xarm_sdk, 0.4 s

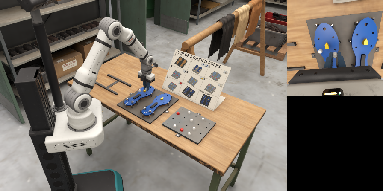R 479 288 74, 0 1 -100, 64 -77 0, 15. Base. Camera 228 -1059 1022, 14 79 -59, 99 -17 0
arm.set_servo_cartesian([479.5, 287.7, 74.3, -179.9, -0.4, 39.7])
arm.set_gripper_position(117)
base.move(0.0, 0.0, 0.0)

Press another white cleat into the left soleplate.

arm.set_servo_cartesian([478.7, 288.0, 68.3, -179.9, -0.5, 39.7])
arm.set_gripper_position(2)
base.move(0.1, 0.0, 0.0)
